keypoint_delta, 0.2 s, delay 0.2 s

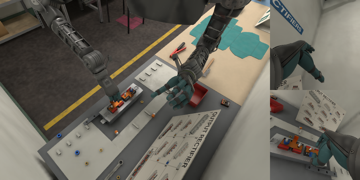R -86 711 461, 8 100 -1, 59 -6 -80, 16, tips 17 25 106, 17 68 108, 6 44 74, -10 40 66. L 92 411 270, -82 15 -55, -27 75 61, 96, tips 15 12 123, 21 -106 124, 4 -106 125, -13 -107 122. Base. Camera 805, 2 81 58, 100 -3 0

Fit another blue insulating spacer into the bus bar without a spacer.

R495509502511501493505499501t500499500i500500499m500500500r500500500 Lm500500500 B500500500
